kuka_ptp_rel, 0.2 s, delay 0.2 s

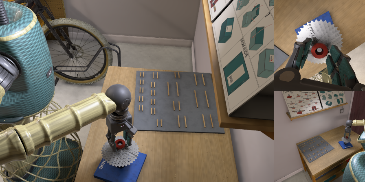R joints 131 65 54 120 105 84 -77, 611 -341 173, 0 0 -100, -81 -58 0, 49. Torso joints 612. Camera 766 -997 1044, -10 73 -67, 99 15 1

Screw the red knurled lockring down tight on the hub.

PTP_REL {A1 -1.74, A2 0.50, A3 2.22, A4 -0.06, A5 -0.44, A6 0.94, A7 -21.46}
